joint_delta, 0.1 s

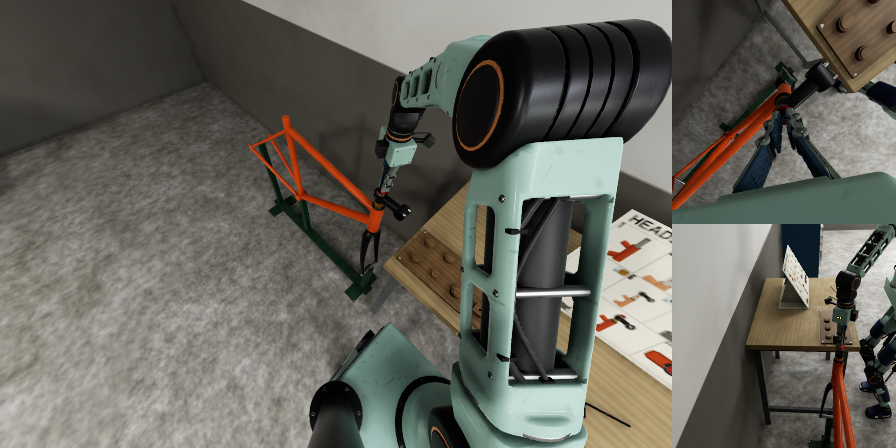R joints -52 41 -6 82 6 58 74, 409 431 150, -1 1 -100, -48 -88 0, 9. Torso joints 392. Base. Camera -33 185 684, 36 39 -85, 73 -68 0

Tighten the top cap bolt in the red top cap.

R451507429499551507770491 B500500500
